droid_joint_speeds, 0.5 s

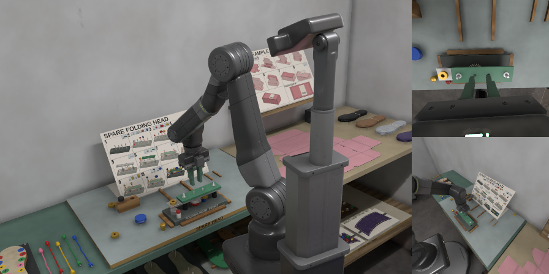R joints -28 24 106 0 50 13, 421 114 939, 0 0 -100, 25 -97 1, 25. Torso joints 440. Base. Camera -876 551 1699, 86 -33 -39, -38 -92 -7

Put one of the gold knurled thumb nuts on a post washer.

[-0.52, 0.19, -0.20, 0.01, 0.01, -0.06, 0.60, 0.000, 0.000, 0.000, 0.000]
